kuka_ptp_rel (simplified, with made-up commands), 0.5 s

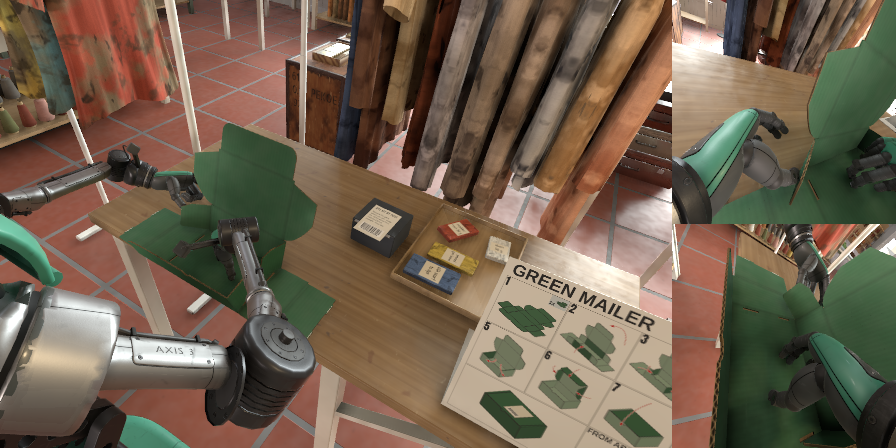R joints 45 37 -70 90 58 -43 -9, 466 -48 18, 1 0 -100, 56 83 0, 52, tips 15 14 125, 24 82 126, 6 80 125, -10 40 66, -22 39 59. L joints 32 9 3 47 75 -64 -22, 574 126 47, -14 -85 -51, -99 17 0, 57, tips 14 -12 124, 24 -83 125, 6 -83 125, -10 -40 66, -21 -39 59. Torso joints 342. Base. Camera 26 -529 714, 68 32 -66, 49 -87 7

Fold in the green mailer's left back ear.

R: PTP_REL {A1 -0.06, A2 0.13, A3 0.01, A4 0.20, A5 -0.10, A6 0.02, A7 0.10}
R: GRIP(32.8)
R: SET_thumb({thumb_x 1.0, thumb_y 9.8, thumb_z -2.4})
R: SET_index({index_x -1.1, index_y -8.2, index_z -1.4})
R: SET_middle({middle_x 0.0, middle_y -8.9, middle_z -1.7})
R: SET_ring({ring_x 0.0, ring_y 0.0, ring_z -3.0})
R: SET_little({little_x 0.7, little_y 0.2, little_z -2.5})
L: PTP_REL {A1 5.13, A2 -0.30, A3 -5.18, A4 -5.47, A5 -4.79, A6 -6.54, A7 14.02}
L: GRIP(22.0)
L: SET_thumb({thumb_x 1.7, thumb_y -22.5, thumb_z -4.1})
L: SET_index({index_x -1.0, index_y 11.7, index_z -1.0})
L: SET_middle({middle_x 0.0, middle_y 11.1, middle_z -2.0})
L: SET_ring({ring_x 0.1, ring_y 0.2, ring_z -3.0})
L: SET_little({little_x -0.4, little_y -0.7, little_z -2.7})
